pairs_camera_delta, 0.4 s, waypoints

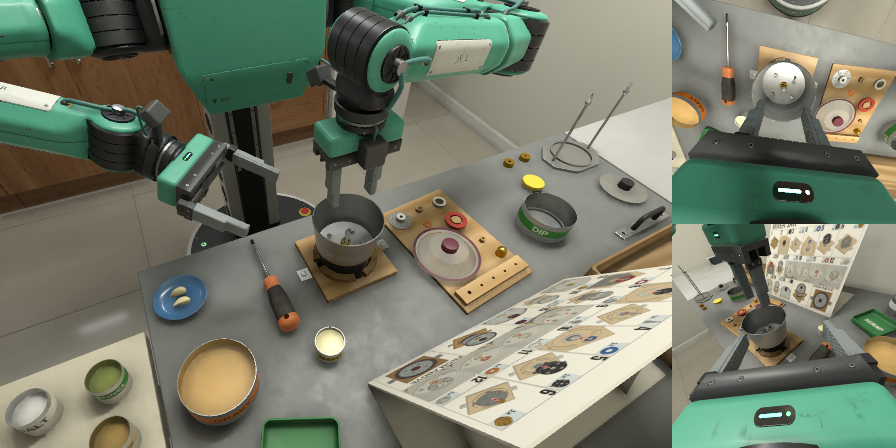R -115 -37 541, 91 40 9, -24 70 -67, 110. L 24 -50 560, -6 67 74, 88 -31 35, 54. Base. Camera 550, 6 -67 -74

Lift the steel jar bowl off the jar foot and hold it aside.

R: position x=+52 y=-15 z=+34 rotation rx=+0.4 ry=+0.5 rz=-1.1 | L: position x=+0 y=+0 z=+0 | base forward=+0 left=+0 turn_left=+0.0
